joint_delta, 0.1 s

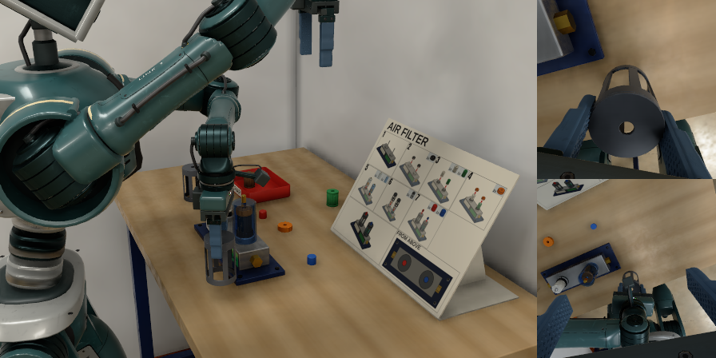R joints 124 4 -86 52 -66 115 -126, 479 -27 477, 0 0 -100, 0 -100 0, 110. L joints 81 16 -93 119 -100 90 -94, 299 -1 117, 0 1 -100, -30 -95 -1, 59. Torso joints 452. Base. Camera 156 -1096 674, 20 91 -36, 98 -22 -1

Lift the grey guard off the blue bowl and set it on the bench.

L469472467479455477514490 B500500500
